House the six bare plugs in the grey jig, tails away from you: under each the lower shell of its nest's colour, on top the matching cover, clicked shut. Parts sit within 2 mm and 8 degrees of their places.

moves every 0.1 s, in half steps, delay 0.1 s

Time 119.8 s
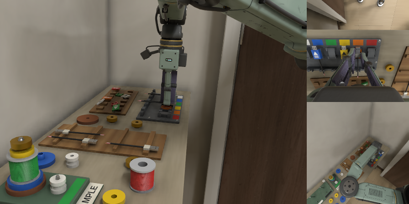C518 R513556438500600500485500401014e514481348

R500512500
R500510500
R500508500
R500506500
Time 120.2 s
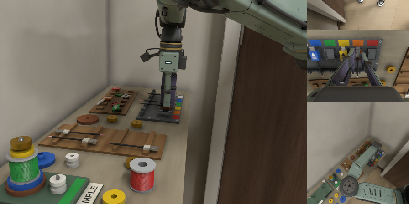C518 R513558438500600500485500401014e513482348

R500504500
hold
hold
R500500500500500500510
R500500500500500500506
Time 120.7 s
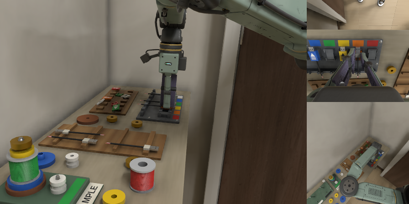C518 R513559438500600500485500401014e513482348

hold
hold
R500496500
R500488500
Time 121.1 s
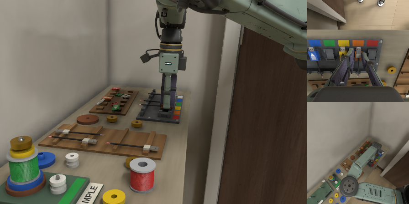C518 R513558438500600500485500401021e513482348

R487478505500512500515
R463470515500532500500
R433468529500558500500
R408468541500580500500
